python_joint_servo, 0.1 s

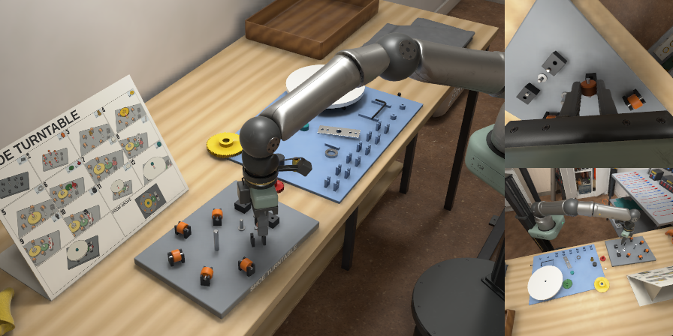R joints 22 68 48 48 -45 79 31, 739 -58 68, -1 0 -100, 32 95 -1, 22. Torso joints 465. Base. Camera 1254 827 1003, -39 -69 -61, -87 50 -1
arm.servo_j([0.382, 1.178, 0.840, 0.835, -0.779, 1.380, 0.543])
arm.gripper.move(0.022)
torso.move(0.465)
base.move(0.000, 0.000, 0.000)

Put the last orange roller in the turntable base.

arm.servo_j([0.364, 1.202, 0.835, 0.793, -0.781, 1.378, 0.526])
arm.gripper.move(0.000)
